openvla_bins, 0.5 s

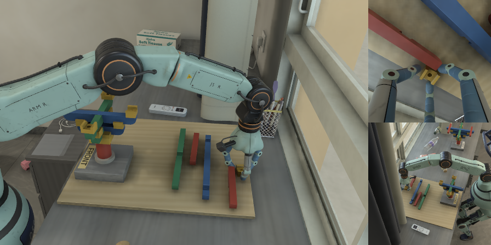R 170 138 976, -3 84 55, -2 -55 84, 41, tips 0 -29 147, 24 14 147, -25 14 147. Base. Camera 1466, 3 -84 -54

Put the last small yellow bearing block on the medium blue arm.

128 129 129 128 128 128 52 128 132 128 123 125 128 132 125 128 128 128 128
